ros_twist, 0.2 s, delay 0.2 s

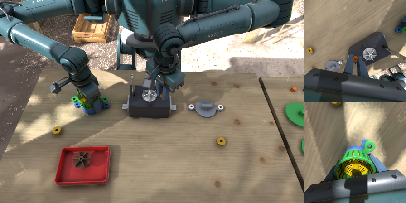R 391 -214 27, 1 0 -100, -71 -70 0, 78. L 428 49 134, -1 0 -100, -71 -70 0, 13. Base. Camera 822 7 640, -58 1 -81, -1 100 2

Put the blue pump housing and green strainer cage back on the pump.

right_twist: {linear: {x: 0.000, y: 0.000, z: 0.000}, angular: {x: 0.00, y: 0.00, z: 0.00}}
right_gripper: {position: 0.068}
left_twist: {linear: {x: -0.039, y: -0.046, z: 0.010}, angular: {x: 0.00, y: 0.00, z: 0.00}}
left_gripper: {position: 0.009}
cmd_vel: {linear: {x: 0.000, y: 0.000}, angular: {z: 0.00}}
